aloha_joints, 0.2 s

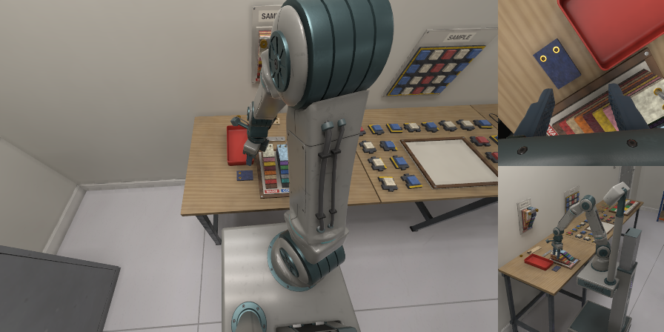R joints -24 16 -14 130 16 31 -63, 432 91 109, 6 9 -99, 87 -50 1, 59. Torso joints 495. Base. Head -5 56. Camera -6 144 695, 56 -5 -83, -9 -100 0
[-0.419, 0.285, -0.247, 2.275, 0.283, 0.534, -1.103, 0.53, 0.495, 0.000, 0.000, 0.000, -0.086, 0.978]

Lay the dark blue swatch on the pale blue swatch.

[-0.398, 0.337, -0.167, 2.299, 0.326, 0.485, -1.409, 0.53, 0.496, 0.000, 0.000, 0.000, -0.086, 0.978]
